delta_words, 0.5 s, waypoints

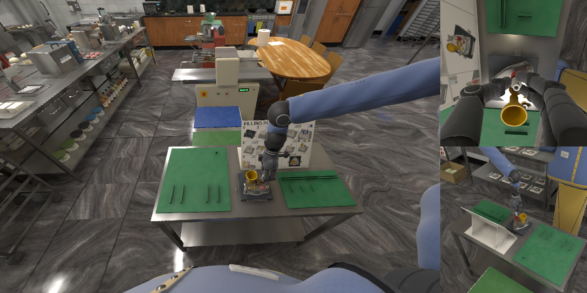R 223 675 436, 5 100 1, 4 0 -100, 7, tips 0 -14 176, 15 12 177, -15 18 178. Base. Camera 808, 0 73 68, 100 0 0

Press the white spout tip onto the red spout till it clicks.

R down 19 near 1 tipaway 0 close 7t500523488i500485494m500481493 B500500500
